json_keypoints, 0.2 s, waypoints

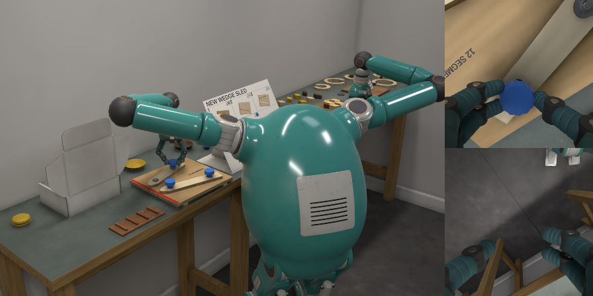R 318 -398 168, 0 0 -100, 0 100 0, 49, tips 0 -34 146, 12 32 147, -12 32 147. L 340 362 64, 0 0 -100, 17 98 0, 28, tips 0 22 145, 12 -23 146, -12 -22 146. Base. Camera -1369 654 865, 88 -25 -40, -28 -96 0
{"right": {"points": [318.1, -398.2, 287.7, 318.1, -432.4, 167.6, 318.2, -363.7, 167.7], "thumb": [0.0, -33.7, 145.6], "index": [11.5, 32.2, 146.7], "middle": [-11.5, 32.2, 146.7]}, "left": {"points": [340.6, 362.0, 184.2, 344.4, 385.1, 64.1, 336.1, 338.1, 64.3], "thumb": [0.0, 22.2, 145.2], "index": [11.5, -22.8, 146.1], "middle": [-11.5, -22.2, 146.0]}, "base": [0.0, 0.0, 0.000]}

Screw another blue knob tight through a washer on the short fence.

{"right": {"points": [317.8, -398.1, 287.8, 317.9, -432.6, 167.8, 317.9, -363.4, 167.8], "thumb": [0.0, -33.3, 145.7], "index": [11.5, 32.5, 146.7], "middle": [-11.5, 32.5, 146.7]}, "left": {"points": [339.7, 362.8, 183.2, 347.9, 376.4, 63.1, 330.5, 348.6, 63.3], "thumb": [0.0, 7.8, 140.2], "index": [11.5, -10.3, 142.4], "middle": [-11.5, -11.6, 143.1]}, "base": [-0.2, 0.2, 0.001]}
